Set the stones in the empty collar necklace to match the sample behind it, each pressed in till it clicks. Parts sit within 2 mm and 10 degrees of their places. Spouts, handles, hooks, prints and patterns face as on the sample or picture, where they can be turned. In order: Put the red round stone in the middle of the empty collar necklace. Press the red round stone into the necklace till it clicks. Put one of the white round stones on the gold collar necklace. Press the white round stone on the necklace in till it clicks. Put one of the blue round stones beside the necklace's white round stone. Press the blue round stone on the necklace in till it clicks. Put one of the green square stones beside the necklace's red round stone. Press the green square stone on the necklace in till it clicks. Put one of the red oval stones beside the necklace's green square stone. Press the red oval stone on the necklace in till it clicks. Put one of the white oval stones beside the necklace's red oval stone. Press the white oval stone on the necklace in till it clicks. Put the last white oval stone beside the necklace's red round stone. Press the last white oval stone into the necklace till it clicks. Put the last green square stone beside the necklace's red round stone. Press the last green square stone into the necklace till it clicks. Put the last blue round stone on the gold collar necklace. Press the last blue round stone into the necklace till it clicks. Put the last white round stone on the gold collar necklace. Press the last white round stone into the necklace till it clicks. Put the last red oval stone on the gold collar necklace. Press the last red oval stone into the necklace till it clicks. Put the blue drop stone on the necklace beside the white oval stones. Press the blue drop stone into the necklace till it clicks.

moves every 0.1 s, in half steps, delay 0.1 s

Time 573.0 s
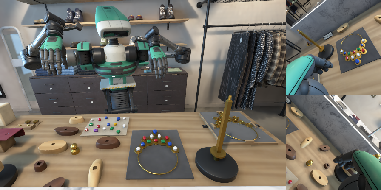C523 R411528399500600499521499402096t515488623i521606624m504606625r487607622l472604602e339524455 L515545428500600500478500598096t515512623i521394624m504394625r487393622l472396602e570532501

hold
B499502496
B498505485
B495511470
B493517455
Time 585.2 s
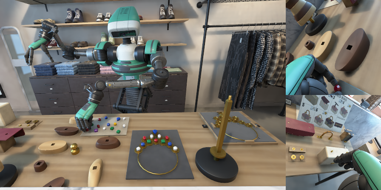C523 R345529462500600500438500421096t515488623i521606624m504606625r487607622l472604602e345525552 L428603392500600500561500579004t515468625i516441625m506456571r491460563l479461557e522557443

Li501507498m500500497r499500497l500500498
L500498500
L500490500
L502472500m500500497r500499498l500499498e503482492
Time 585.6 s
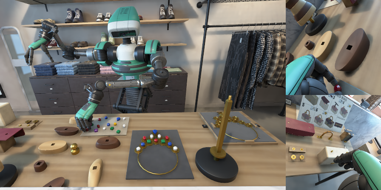C523 R345529462500600500438500421096t515488623i521606624m504606625r487607622l472604602e345525552 L428603392500600500561500579004t515467625i516441625m506456567r490460560l479461554e522556443

L504450500
L516444501500498500500
L534450503500496500500
L560466503500494500500r500498499l500499499
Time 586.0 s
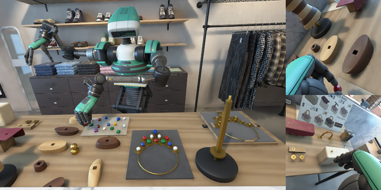C523 R345529462500600500438500421096t515488623i521606624m504606625r487607622l472604602e345525552 L430594392500600500560500580004t515467625i516441625m506456565r490459558l479460553e523553441

L583482505500492500500
L603496505502488500500
L613500508502486498500
L617500508502486500500e601490529
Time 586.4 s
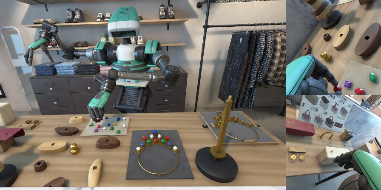C523 R345529462500600500438500421096t515488623i521606624m504606625r487607622l472604602e345525552 L447591393500600500554500584004t515467625i516441625m506456565r490457557l478459552e538552443

L619502508500488500500e601484535
L621502505500488500500
L619502508502486498500
L619500506502486500500
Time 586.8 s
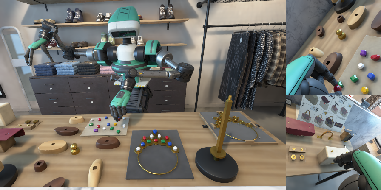C523 R345529462500600500438500421096t515488623i521606624m504606625r487607622l472604602e345525552 L471591394499600499547501588004t515467625i516441625m506456565r490457557l478459552e558550450

L619500506502486500500
L619500506502486500500
L617500506500486500500
L617500508500488500500
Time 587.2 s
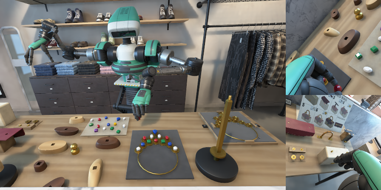C523 R345529462500600500438500421096t515488623i521606624m504606625r487607622l472604602e345525552 L495590395500600500538500593004t515467625i516441625m506456565r490457557l478459552e575544462

L619500508502488500500
L619500506502486500500
L619500506500486500500
L617500506500486500500
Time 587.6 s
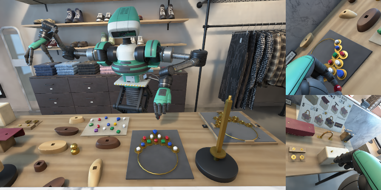C523 R345529462500600500438500421096t515488623i521606624m504606625r487607622l472604602e345525552 L519591397499600500529500596004t515467625i516441625m506456565r490457557l478459552e588534477

L619500506502486498500
L619500506502486500500
L619500506500486500500e513460557
L619500506500486500500e509466551
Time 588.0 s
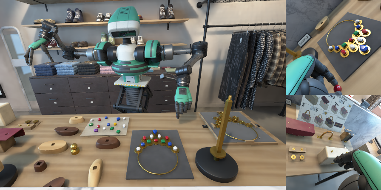C523 R345529462500600500438500421096t515488623i521606624m504606625r487607622l472604602e345525552 L544591398500600500520500598004t515467625i516441625m506456565r490457557l478459552e593522490

L617500506500486500500e506472546
L619502508500488500500e504478540
L619500506500488500500e501478532
L619500506500486498500e500484526
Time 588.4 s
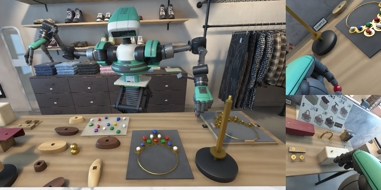C523 R345529462500600500438500421096t515488623i521606624m504606625r487607622l472604602e345525552 L568591400500600500511500599004t515467625i516441625m506456565r490457557l478459552e594516500

L617500506500486498500
L615500506500486500500
L609504506500488500500
L595506504500490500500
